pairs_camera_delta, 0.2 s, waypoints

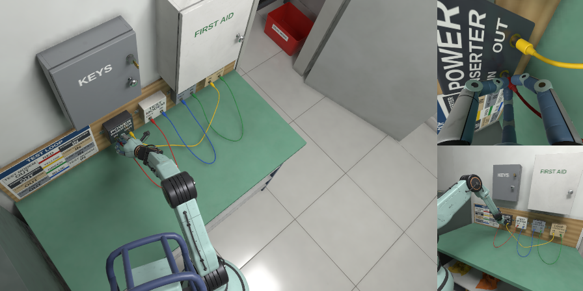R -454 -13 1677, -71 -25 65, 11 88 46, 8, tips 0 -11 143, 12 3 145, -13 3 145. Base. Camera 1677, 13 -44 -89

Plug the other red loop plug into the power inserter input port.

position x=-3 y=-3 z=+1 rotation rx=+0.1 ry=-0.1 rz=+0.1 grip=-8 thumb thumb_x=+0 thumb_y=+1 thumb_z=+0 index index_x=-12 index_y=-3 index_z=-6 middle middle_x=+12 middle_y=-3 middle_z=-6 | base forward=+0 left=+0 turn_left=+0.0
